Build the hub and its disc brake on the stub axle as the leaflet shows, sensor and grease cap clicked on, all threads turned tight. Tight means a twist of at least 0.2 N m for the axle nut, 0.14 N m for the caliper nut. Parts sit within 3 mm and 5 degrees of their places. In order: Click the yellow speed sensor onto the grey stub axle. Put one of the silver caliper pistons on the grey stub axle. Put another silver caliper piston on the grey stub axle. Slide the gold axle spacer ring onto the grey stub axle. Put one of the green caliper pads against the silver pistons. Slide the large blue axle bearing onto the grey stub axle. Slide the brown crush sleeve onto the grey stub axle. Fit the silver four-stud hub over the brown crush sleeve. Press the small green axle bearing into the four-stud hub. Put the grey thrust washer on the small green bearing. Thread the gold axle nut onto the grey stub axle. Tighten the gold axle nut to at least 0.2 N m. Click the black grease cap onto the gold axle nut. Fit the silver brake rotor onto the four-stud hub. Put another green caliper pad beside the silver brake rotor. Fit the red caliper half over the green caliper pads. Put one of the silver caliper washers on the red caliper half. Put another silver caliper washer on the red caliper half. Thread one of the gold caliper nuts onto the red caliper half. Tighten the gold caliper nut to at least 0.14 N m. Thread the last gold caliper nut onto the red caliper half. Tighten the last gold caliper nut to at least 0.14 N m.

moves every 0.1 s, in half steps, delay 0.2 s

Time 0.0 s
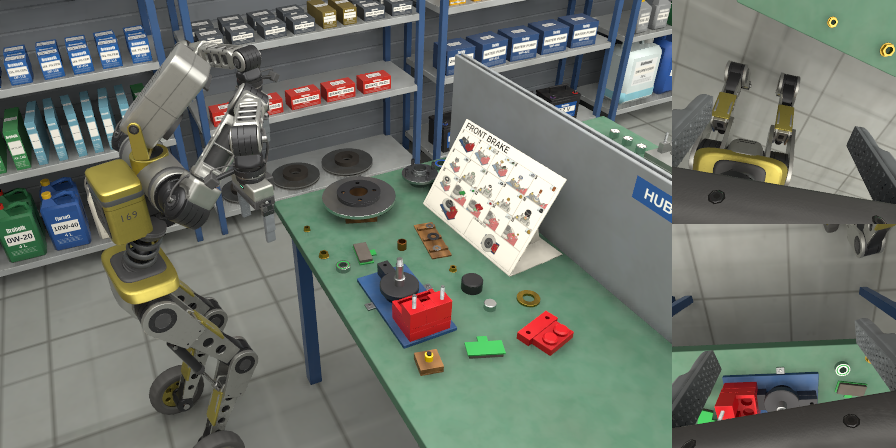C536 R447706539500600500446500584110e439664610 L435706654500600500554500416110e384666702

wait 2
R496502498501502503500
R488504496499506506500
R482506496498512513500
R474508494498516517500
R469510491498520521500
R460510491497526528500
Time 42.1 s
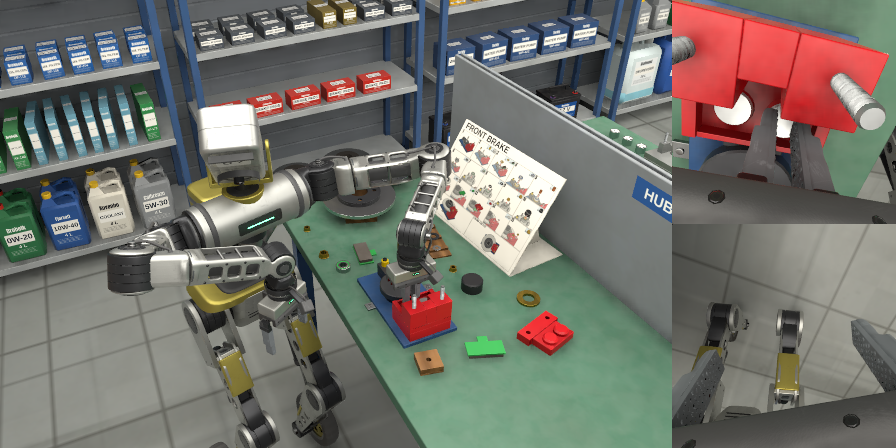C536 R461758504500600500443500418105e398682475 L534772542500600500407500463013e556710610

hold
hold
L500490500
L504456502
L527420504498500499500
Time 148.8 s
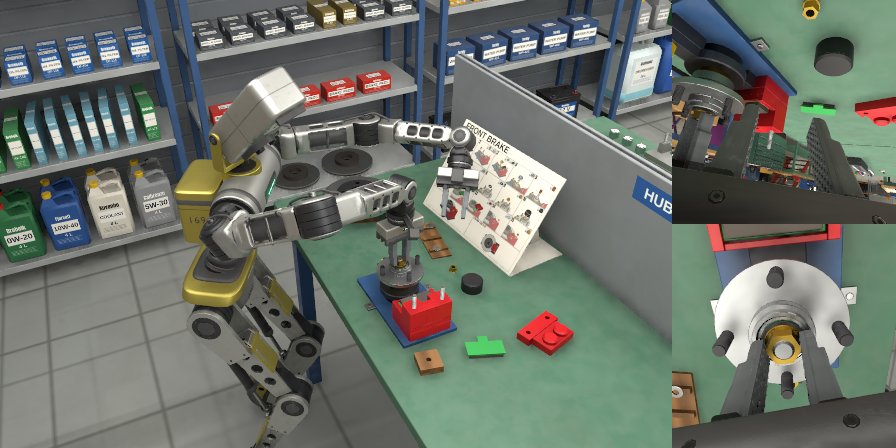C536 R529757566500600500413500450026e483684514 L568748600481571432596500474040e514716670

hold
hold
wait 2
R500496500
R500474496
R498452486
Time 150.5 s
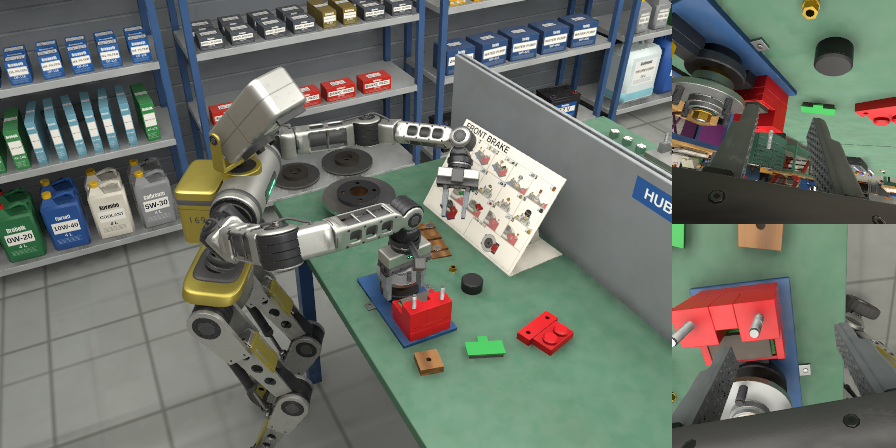C536 R528747524500600500412500452080e464686491 L568748600481571432596500474040e514716670

R498532383500502500500
R497534385
R496536386
R496538386
R499538386498502499500
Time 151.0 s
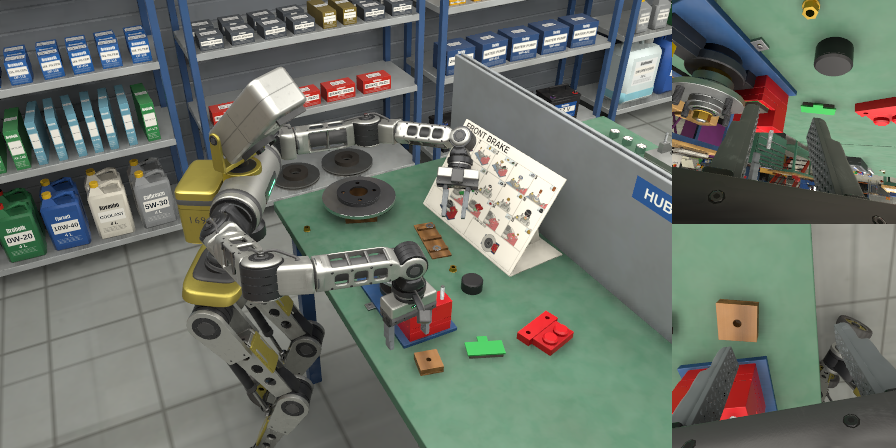C536 R527754492500600501412500453080e456696482 L568748600481571432596500474040e514716670

R497536385
R497534389
R498534396
R501526418
R502518443
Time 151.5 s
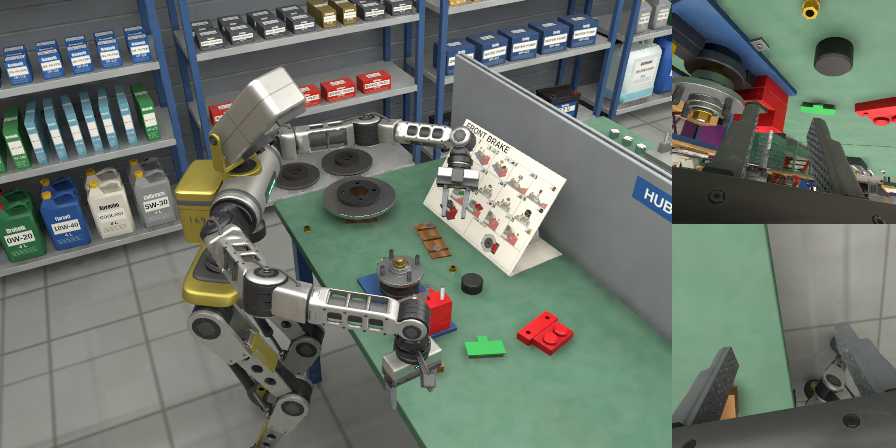C536 R526764461500600501411500454080e457704481 L568748600481571432596500474040e514716670

R503508472
hold
hold
R500500500
hold
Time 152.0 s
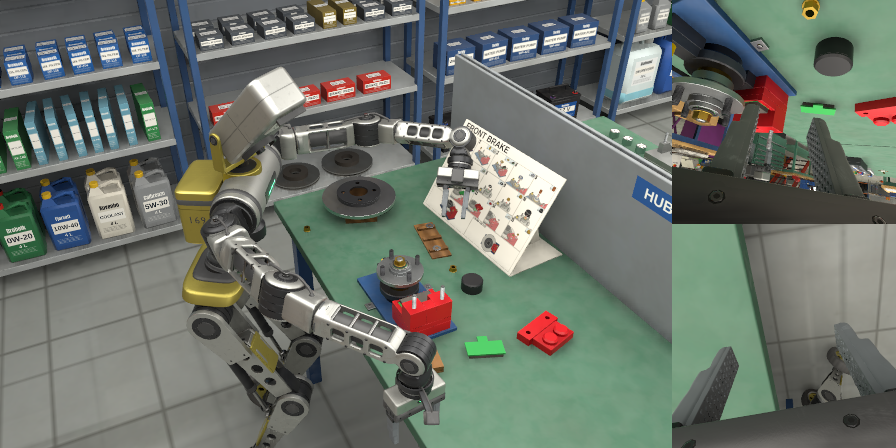C536 R526769447500600500411500454080e464709484 L568748600481571432596500474040e514716670

B498500505
B496500515
B494500526
R503498504 L500500504 B491500537
B488499546
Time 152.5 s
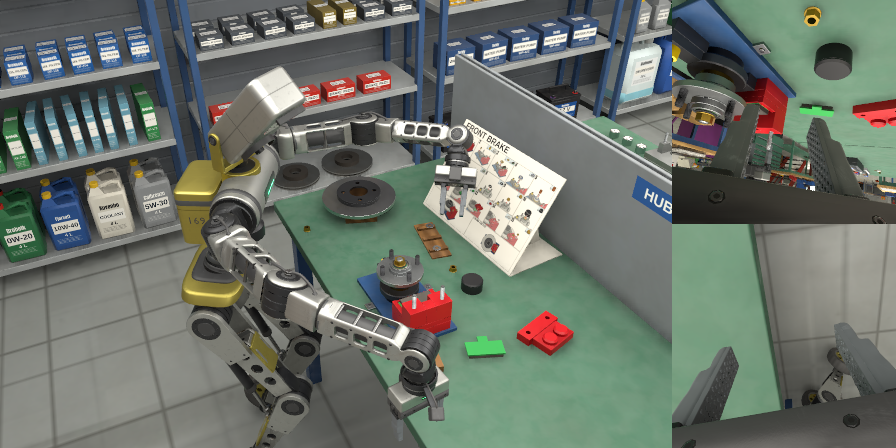C536 R529769450500600500413500451080e465709485 L567748604483571432597500476040e512716672

R501498503 B486499555
B484499562
R502500501 B483499568
L499500502 B482499573
R502500501 B481499577
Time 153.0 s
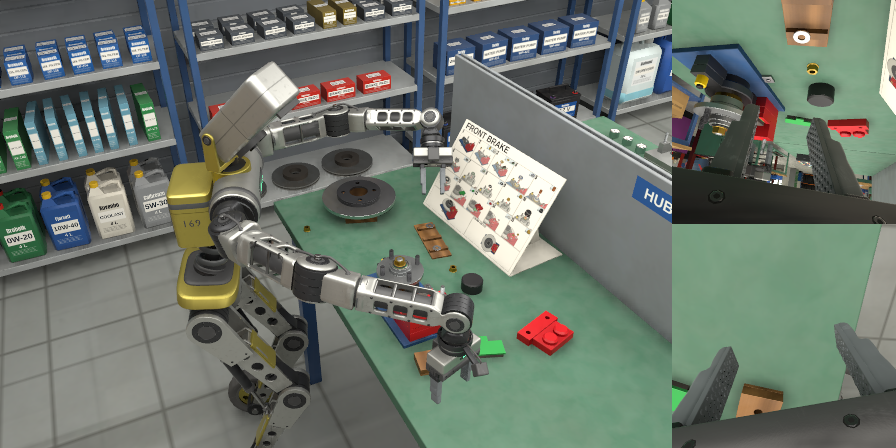C536 R551769476500600500424500435080e480709495 L557748634497571430600500496040e492716688

B480499579
B480498580
B480498579
B481498576
B482499572
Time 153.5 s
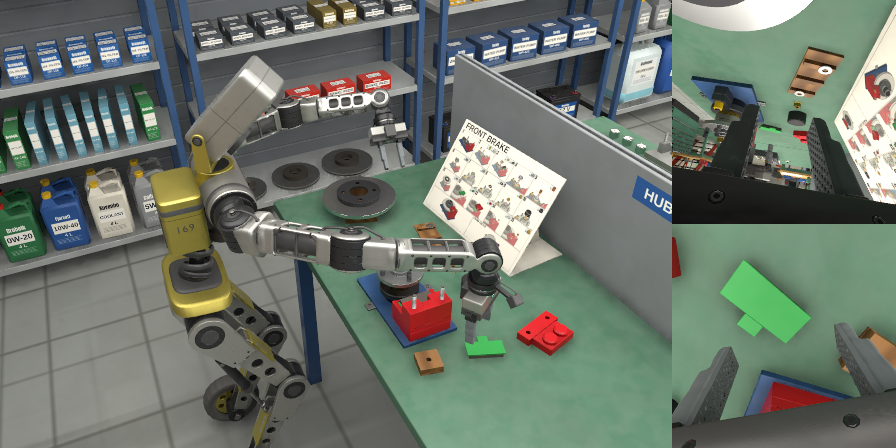C536 R572768519500600500446500416080e498709518 L532748672518571432597500525040e454716705

B484499566
B485499560
R499500497 B487499552
B489500543
L501500498 B492500533
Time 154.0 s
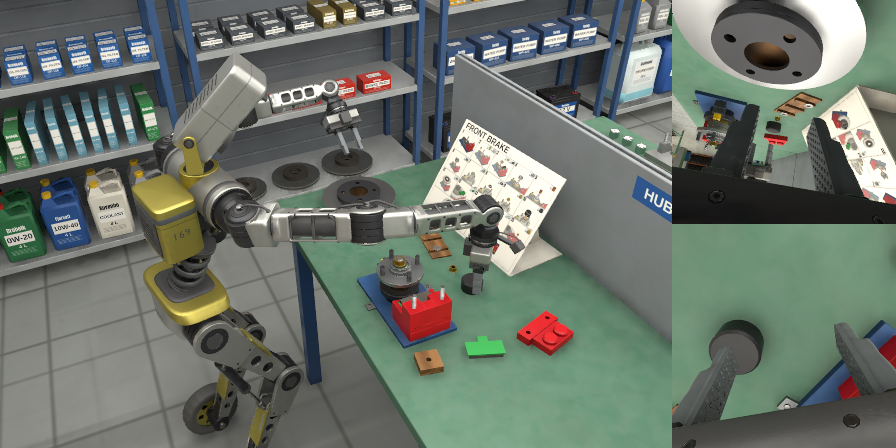C536 R579768560500600500469500405080e509709541 L502748698535571438587500549040e417716710

R501502498 B495500523
L503500499 B497500512
R500502496 L504500497
hold
hold
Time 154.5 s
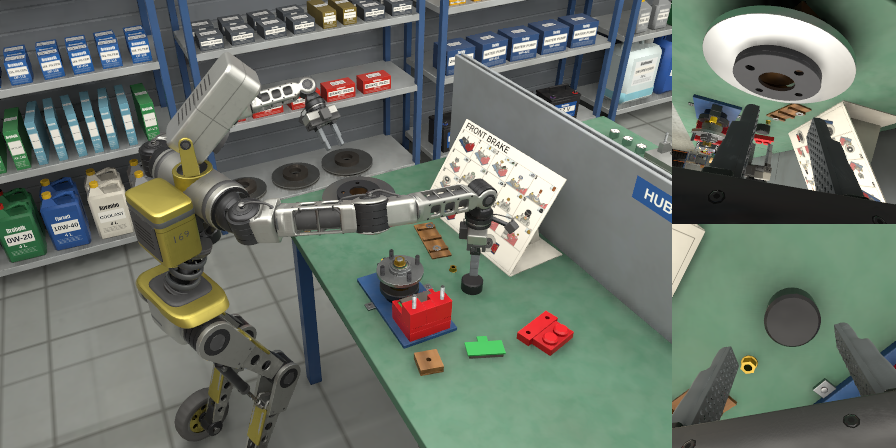C536 R579768575500600500478500402080e511709551 L489748706540571442582500557040e401716709

hold
hold
hold
R500524496495500487500
R499548493495498475500
R497562492496498480500
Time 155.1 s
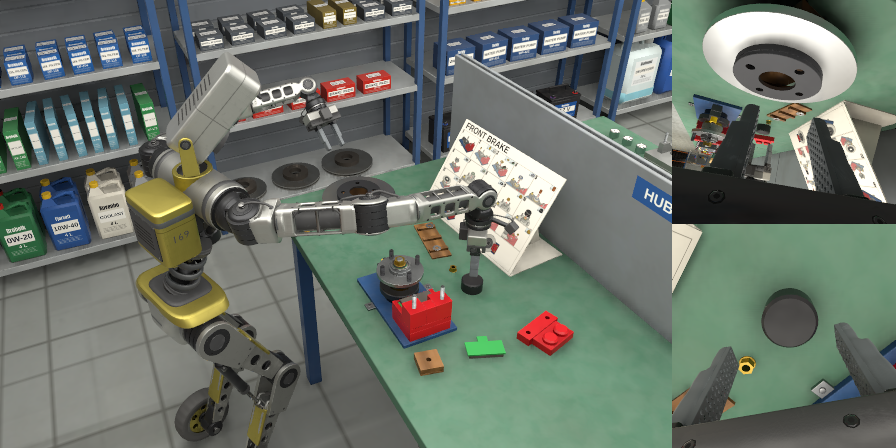C536 R579769574501600500478500402080e511709550 L490748705540571442582500557040e402716709

R499564497498500490500
R500554500
R500536500
R500516500
hold
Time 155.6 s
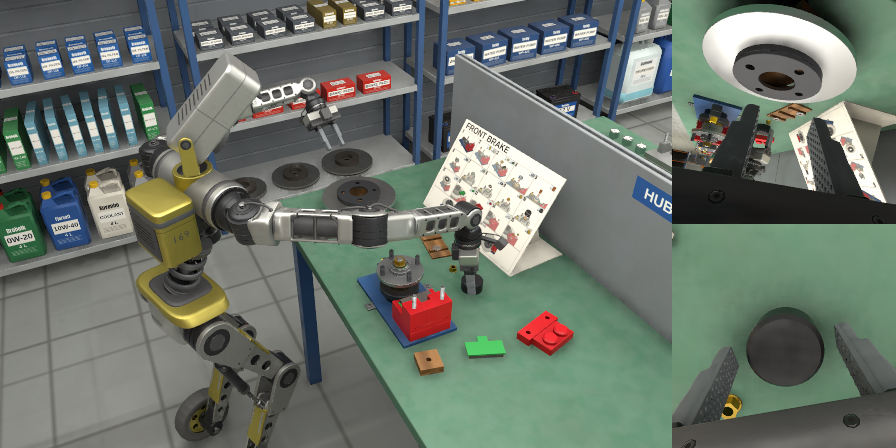C536 R579784573514599497479500402080e510712542 L490748705540571442582500557040e402716709

hold
R500500500500500500460
R500500500500500500460
R500500500500500500460
R500500500500500500490
R500500500500500500490
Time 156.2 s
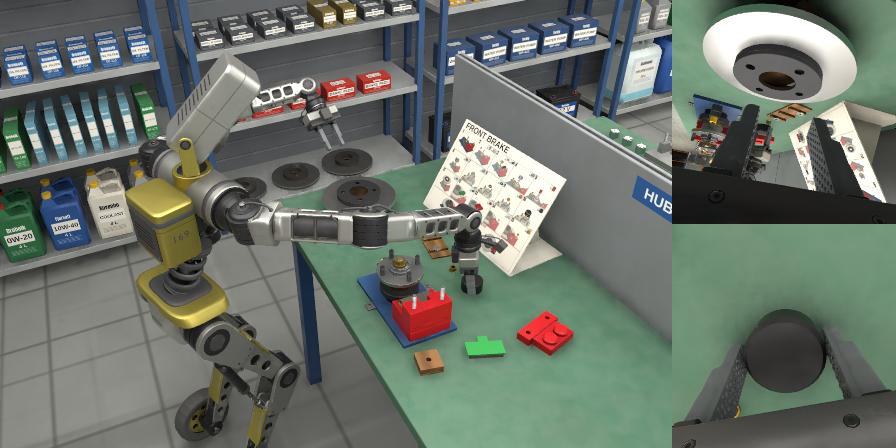C536 R579785573514599497479500402057e510713542 L490748705540571442582500557040e402716709

R500500500500500500490
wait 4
R492470498500496500500
R481440497501488503500
R456418494501470503500
R428412491501454503500
R412408488501444503500
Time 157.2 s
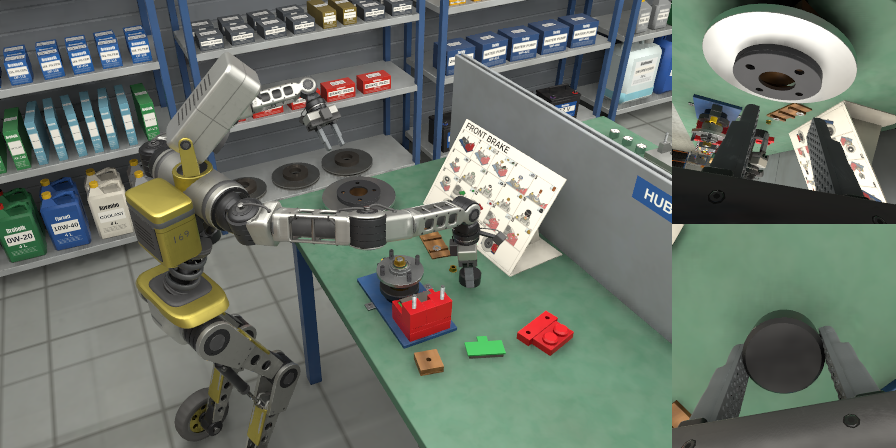C536 R576777573513599498486500401057e508710539 L490748705540571442582500557040e402716709

R409408486499440502500
R403416488499436502500
R395430486499432502500
R390456483499428502500
R392480484500428500500
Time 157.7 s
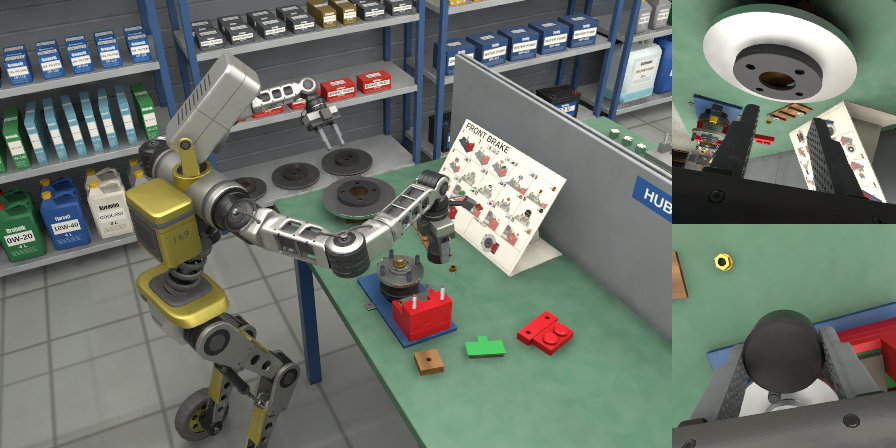C536 R552753570512599505539500408057e497710517 L490748705540571442583500557040e402716709

R414494489502442501500
R439498492502460501500
R469502496500480500500
R489502499
hold
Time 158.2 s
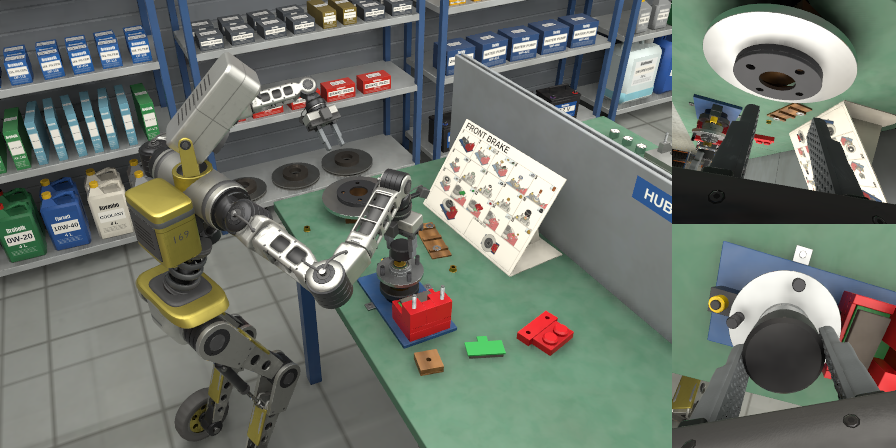C536 R530749566509599511579500439057e487721506 L490748705540571442582500557040e402716709

hold
R502522501
R502542501
R502542501502500501500
R500530500
R500514500
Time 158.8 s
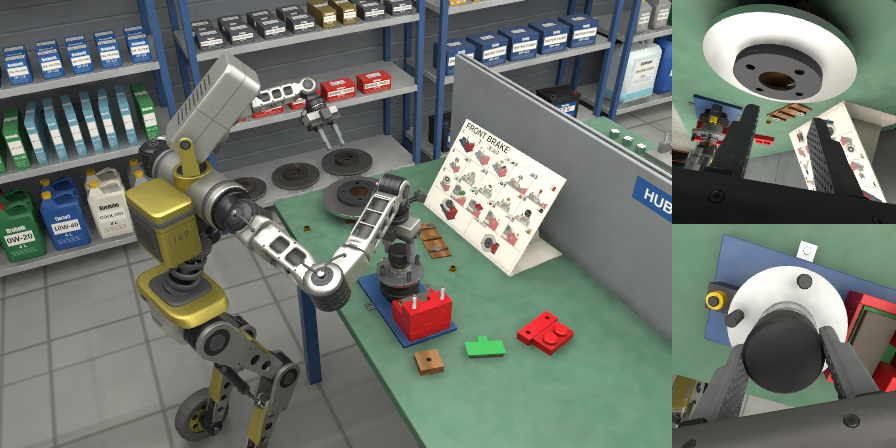C536 R529753566509599511579500439057e485722505 L490748705540571442582500557040e402716709

hold
hold
R502508501
R504510502
R501510503
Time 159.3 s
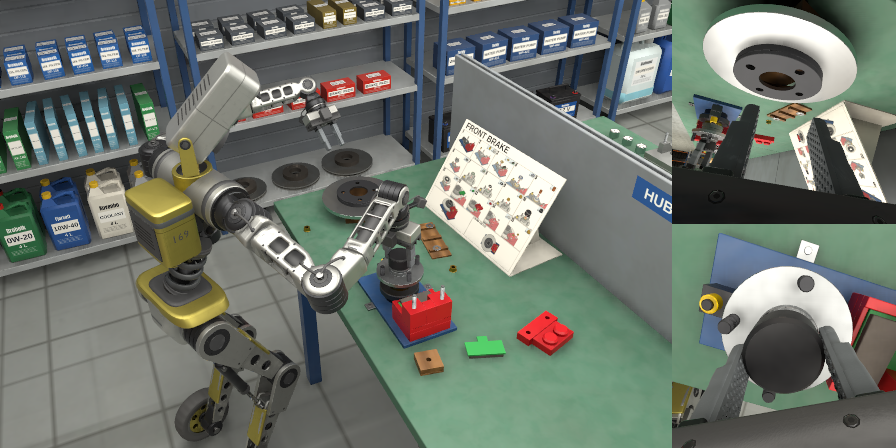C536 R529756566509599511579500439057e484723504 L490748705540571442582500557040e402716709

hold
R497508501
hold
R496508498
hold
R499508497
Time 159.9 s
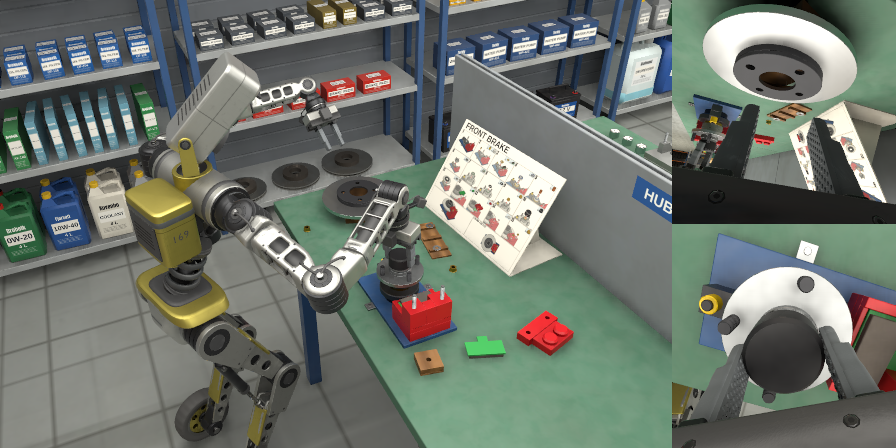C536 R529756567510599511579499439057e485723504 L490748705540571442582500557040e402716709

hold
R502510496
R503510499
R503510499499500502500
R502510501
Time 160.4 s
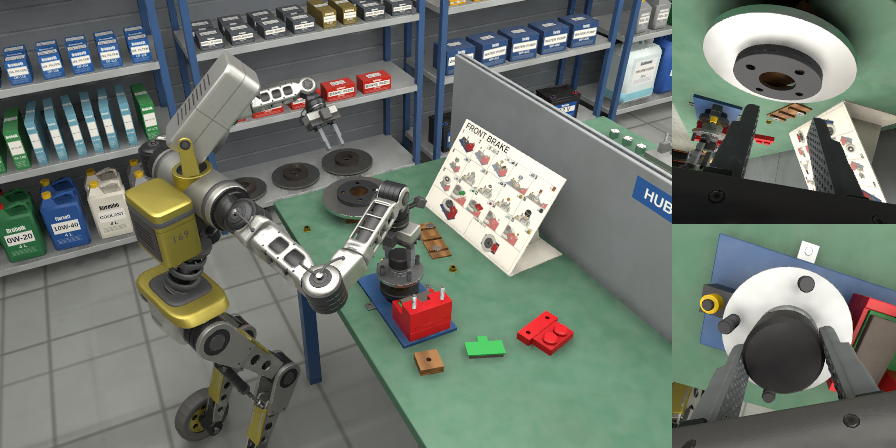C536 R529756567509599512579500439057e484723504 L490748705540571442582500557040e402716709

hold
R500508500
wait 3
R502508501
R504510502
R503510504
R500510504
R496510503
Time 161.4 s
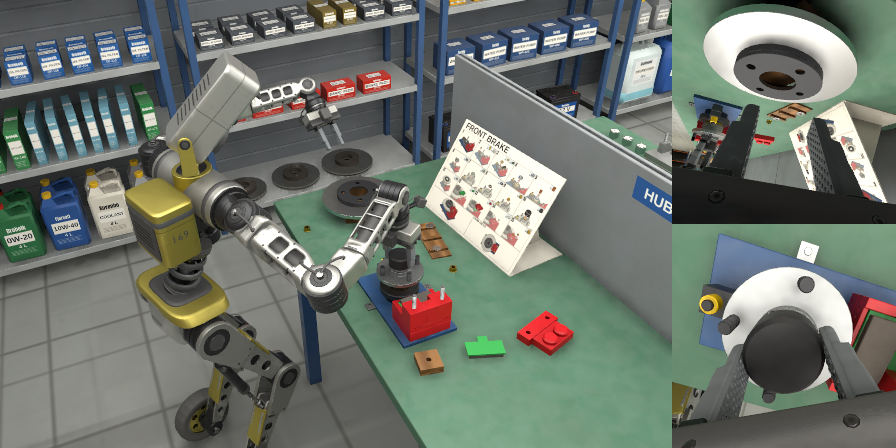C536 R530756567509599511579499439057e485723504 L489748705540571442582500557040e402716709

R495508502
R495508497
R496508496
R498508495
R501508494
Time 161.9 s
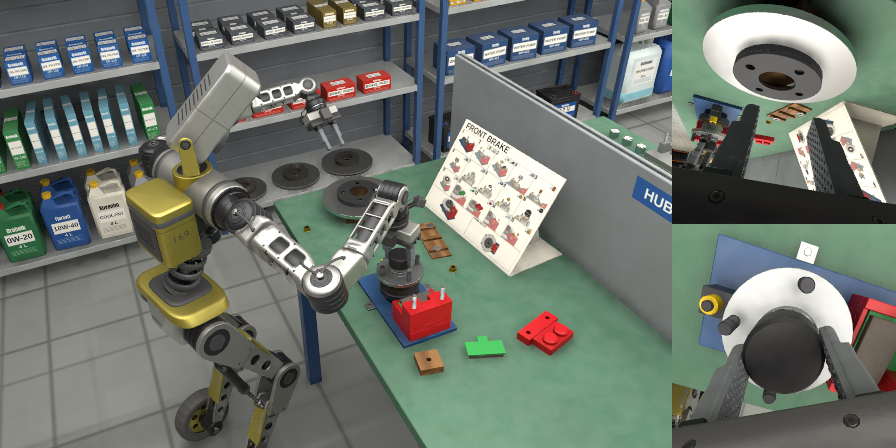C536 R530756567510599511579499439057e485723504 L490748705540571442582500557040e402716709

R503508495
R504510497
R503504504
hold
R499498502
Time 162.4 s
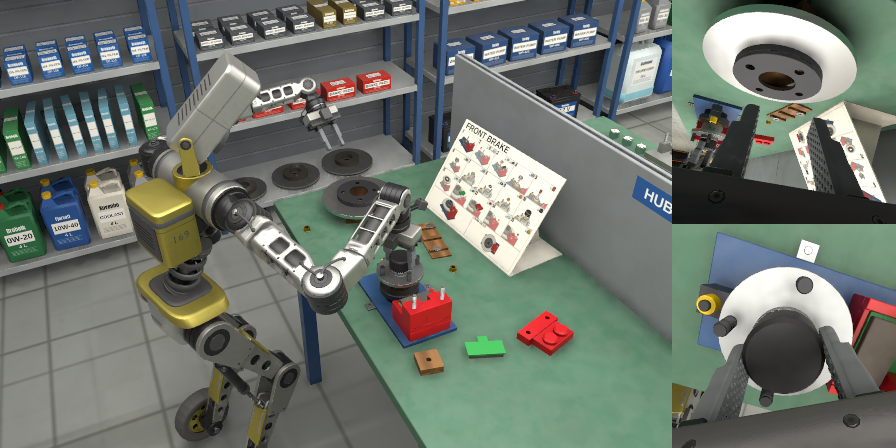C536 R530758566508599512579501439057e484723504 L490748705540571442582500557040e402716709

R497500501
hold
R498500499
hold
hold
R499508502
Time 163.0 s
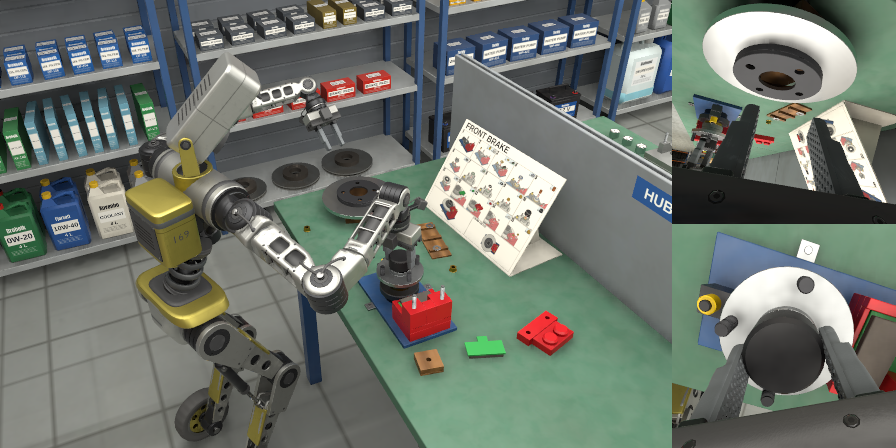C536 R530757566509599511579500439057e484723504 L490748705540571442582500557040e402716709

R499516502
R498522499
R498528499
R497528501
hold
hold
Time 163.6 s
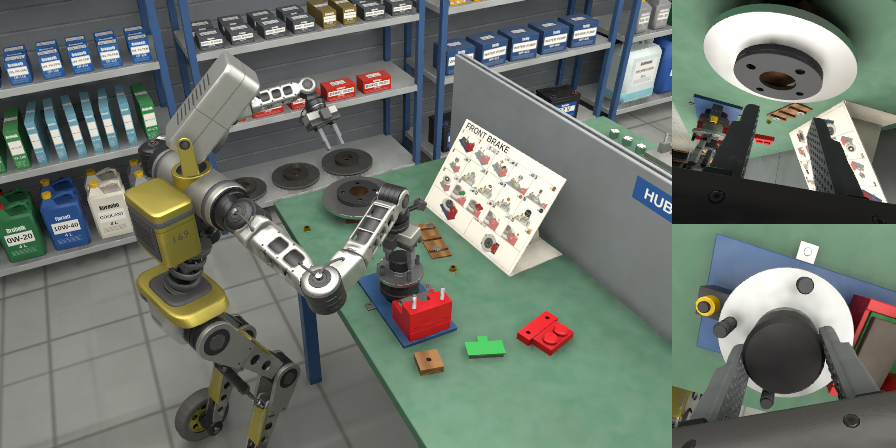C536 R530758566510599512579499439057e484723503 L489748705540571442582500557040e402716709

hold
R497512501
R497500501
R497496501
hold
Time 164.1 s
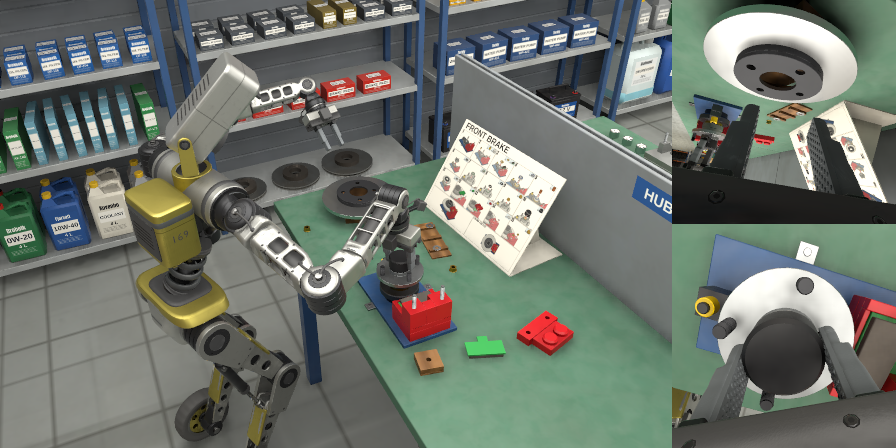C536 R530758566510599512579499439056e484723503 L489748705540571442582500557040e402716709

hold
hold
R497496501501498503510
R497496501501498503509
R498496499499500502500
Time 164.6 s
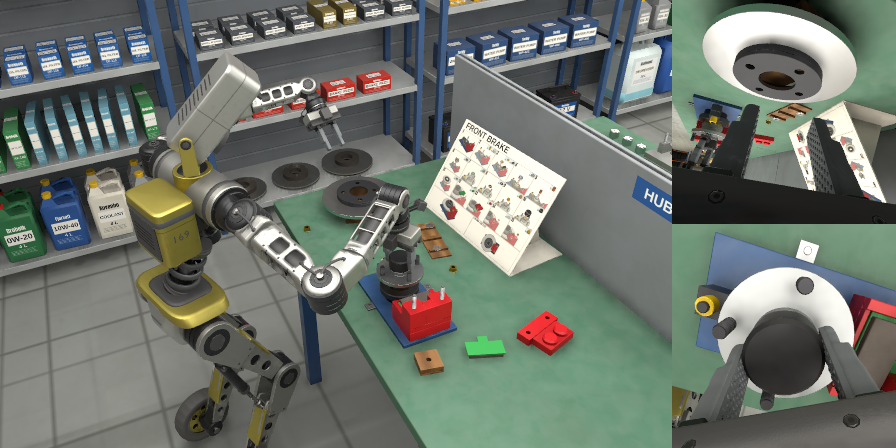C536 R530758566509599511579500439056e484723504 L490748705540571442582500557040e402716709

hold
R502496501
R500470500
R500440504502498501500
R497428532505486503500
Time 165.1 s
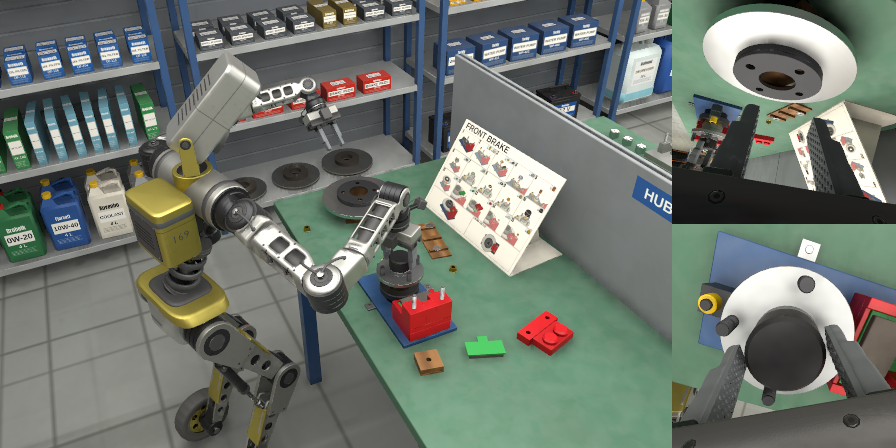C536 R529757567508599511580500439065e484723504 L490748705540571442582500557040e402716709

R496436567510472507475
R494470602517456511500
R493504626522446511500
R492522634526444511500e544456560
R491526636530444508500e541458565
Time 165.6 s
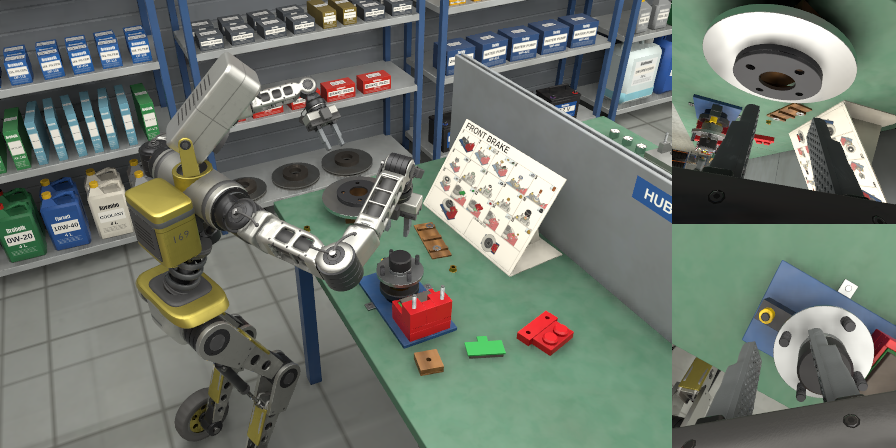C536 R529743580500598520590508457040e493714511 L490748705540571442582500557040e402716709

R492526634534444503500e541470571
R492526634535446502500e540484578
R493526635538448501500e537494583
R494524633539450497500
R494524629541454494500
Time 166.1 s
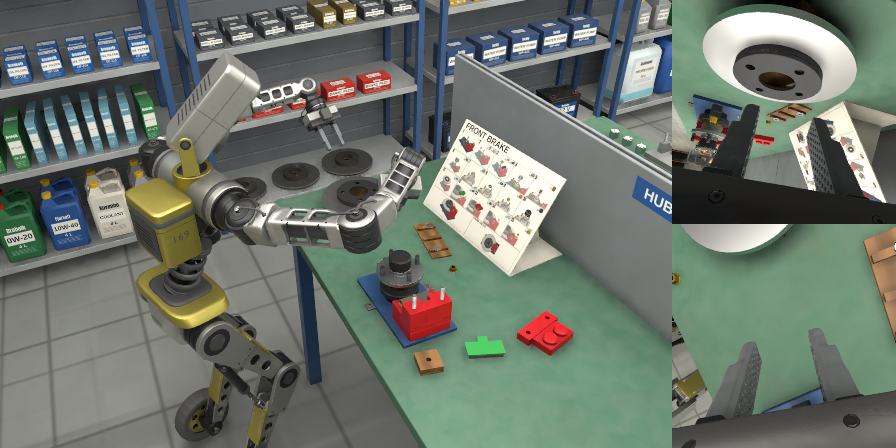C536 R526749620476588541597518516040e504705531 L490748705540571442582500557040e402716709

R493522622541458494500
R495518596534468495500
R498514566524478496500
R500508531513490497500
R500504509
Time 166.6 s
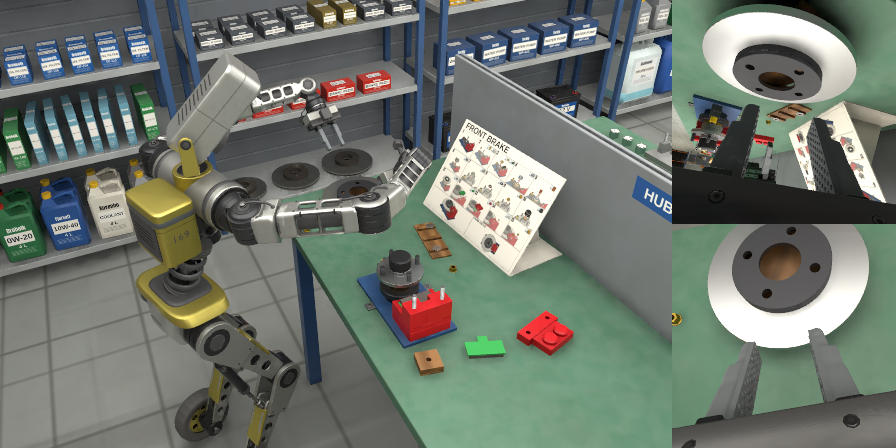C536 R524755650461573556584503555040e512710554 L490748705540571442582500557040e402716709

hold
hold
hold
hold
R504524497 L498524499
R504550496 L496550498
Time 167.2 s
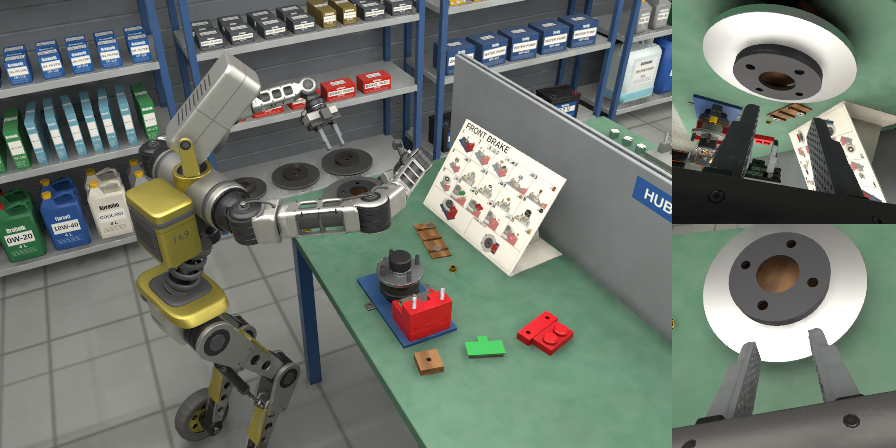C536 R524755653460571558582500557040e512712557 L490748705540571442582500557040e402716709

R503566495 L496564500
R503566495 L494566499
R503566495 L493568501500498500500
R502564496e502522510 L494568499
R501560498500498500500 L496566500
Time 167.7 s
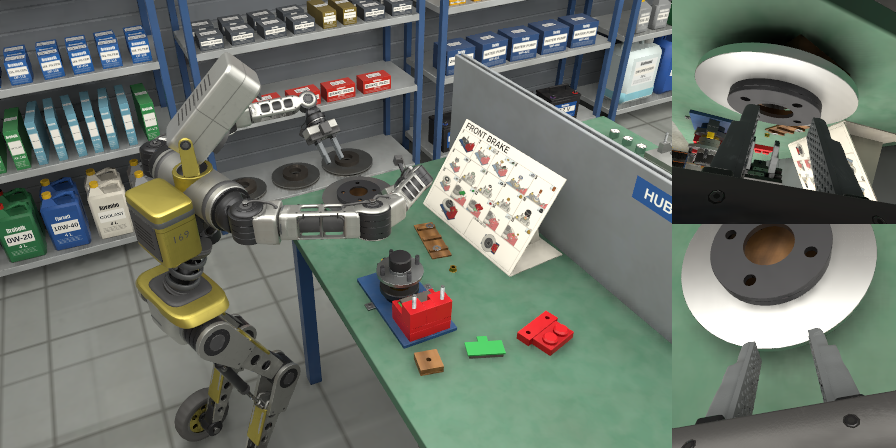C536 R525769651460571558582500557040e512717557 L488762705540571442582500557040e400723710

R500554500 L496564498
R495540506 L498560499e505522494
R491524513 L501554498
R489514517 L505540494
R488510516 L509524487
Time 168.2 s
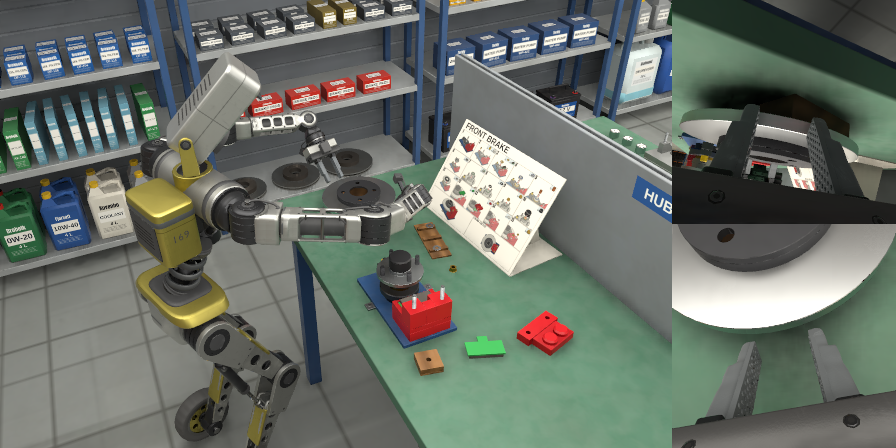C536 R524783652459571557582500558040e512723560 L488779704540571442582500557040e399731709

R492506512 L512512481
R497500505 L512508481
R499494502 L511500487
R498488504 L505492494
R495484506 L505486494
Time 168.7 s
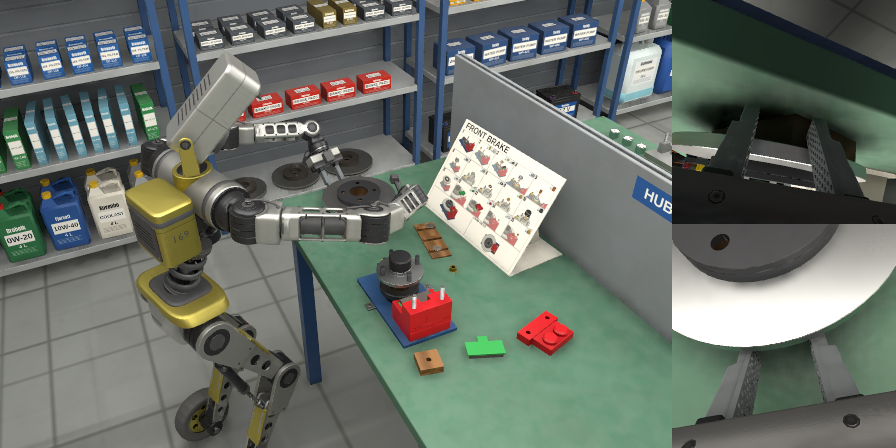C536 R522785655459571557582500558040e512724562 L490784701540571442582500557040e401734707

R494478508 L506480492
R494468508 L506470492
R494458508 L504458491
R496450509 L505448489
R493450510 L505450489
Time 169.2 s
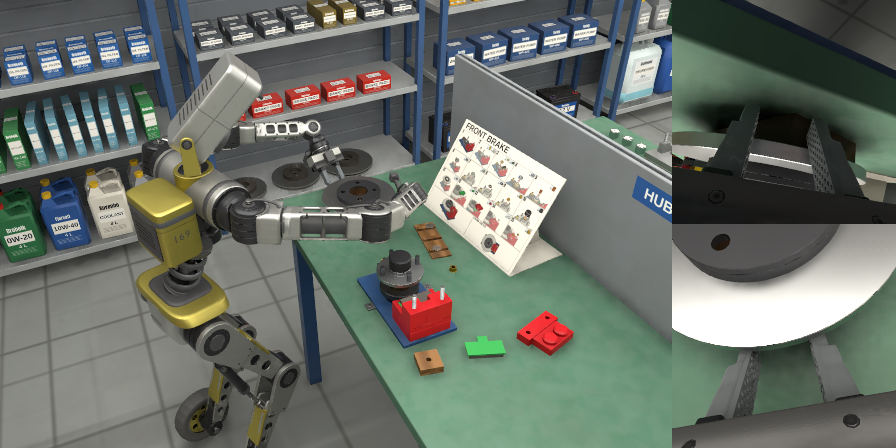C536 R522784655460572556582501558040e512723562 L490784701539572443582501557041e401734707

R493462510 L507462490
R494472508
L507474490
hold
R493472510 L505470489
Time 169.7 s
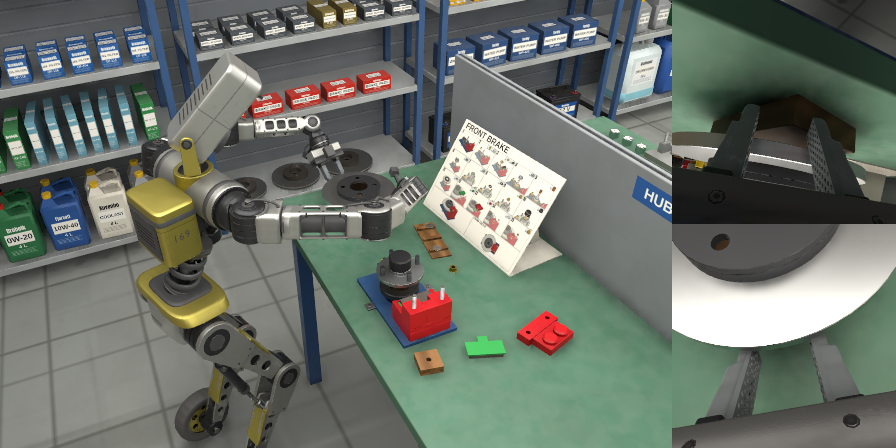C536 R522780655460573556582501558041e512721561 L490780701539573443582501558041e401731708

R493452510 L505452489
R493428510 L507428490
R493410510 L507410490
R494406508 L505404489e495458506
R493404510 L505402489e497454505
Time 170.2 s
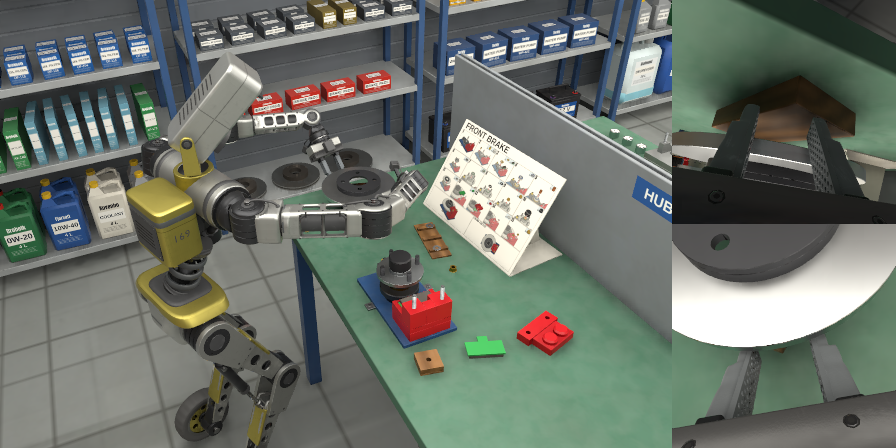C536 R522773655460573556582501557041e513719561 L490773701539573443582501558041e400729709

R491402509e497460496 L504402488e500454504
R491402509e496462498 L504402488
R492404507e496468498 L504404488
R492414507e496470500 L504412487
R492426507 L504426487
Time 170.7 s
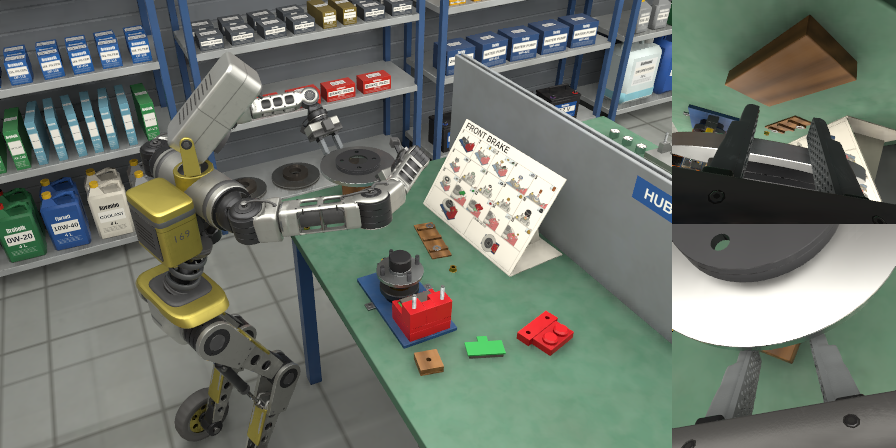C536 R522754655460573556582501557041e512710559 L490754701539573443582501558041e400719710

R491448509 L504446488
R491466509508500502500 L504464488
hold
R490474506
hold
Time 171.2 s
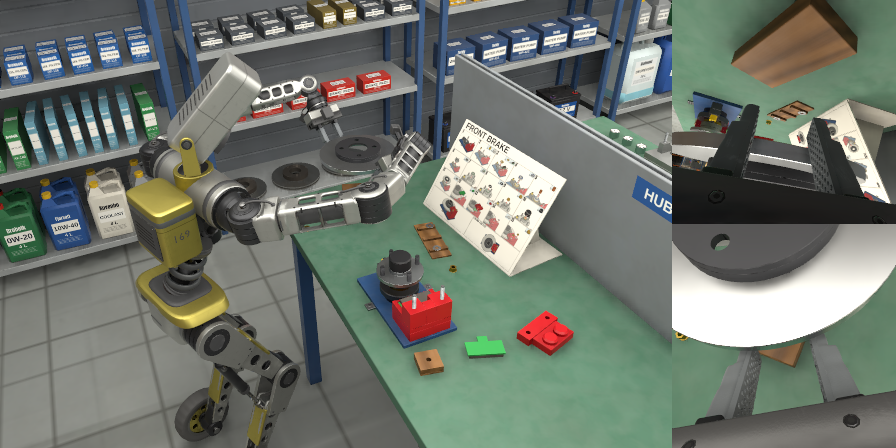C536 R523745655460573556582501557041e512706560 L491745701539573443582501558041e401714709

hold
B499500499
B498500496
B497500493
B496500491
B495500489
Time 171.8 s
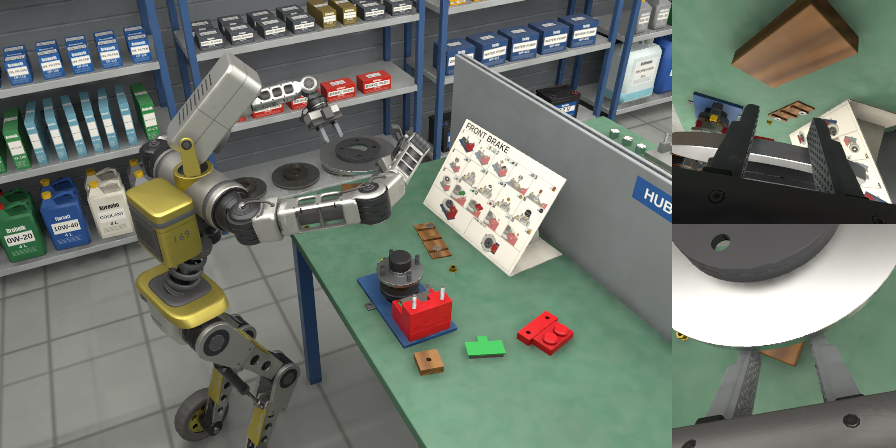C536 R523745654460572556582501557041e511706558 L491745701539573443582501557041e401714709

B494500487
B493500486
B492500485
B492500484
B492500483
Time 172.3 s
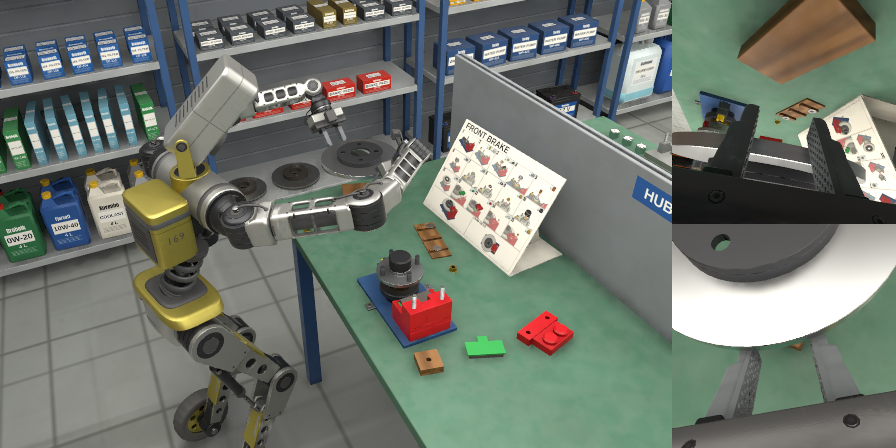C536 R523745646462572558585501553041e507706551 L493745694536573442584501554041e404714707

B492500483
B492500484
B492500485
B493500486
B494501487
